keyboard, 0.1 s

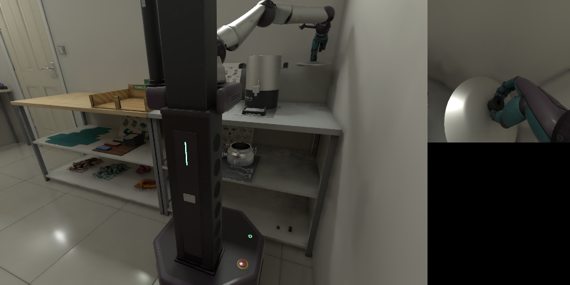R 586 -24 1264, 6 99 16, 36 -17 92, 27, tips 15 26 124, 23 69 125, 6 68 125, -10 42 56, -22 42 51. Base. Camera 1044, -1 37 93, 100 2 0

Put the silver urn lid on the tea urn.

> a13 r18 w3 x15
